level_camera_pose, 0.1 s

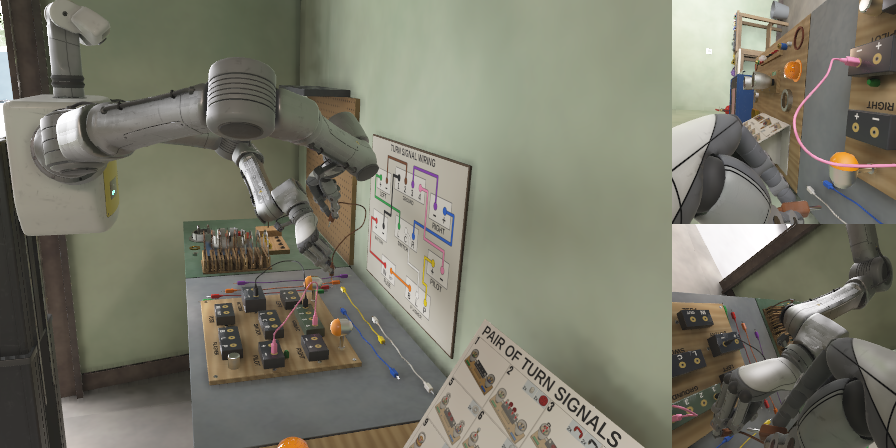R -2 315 1234, 29 92 25, -65 0 76, 0, tips 17 39 134, 18 62 135, 7 48 68, -11 46 60. L -2 479 1298, 69 72 -10, 15 0 99, 0, tips 17 -38 134, 18 -60 135, 7 -48 70, -11 -45 61. Base. Camera 680, 1 27 96, 100 -3 0
R500579558529592525435500576000t500500500i500500500m500500500r500500500 L500620575569572490515500599000t500500500i500500500m500500500r500500500 B500500500

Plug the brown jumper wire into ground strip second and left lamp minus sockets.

R497590565535589530435500576000t500519493i503481492r500499501 L494620584569572502498500600000t503482494i504519492m500500499
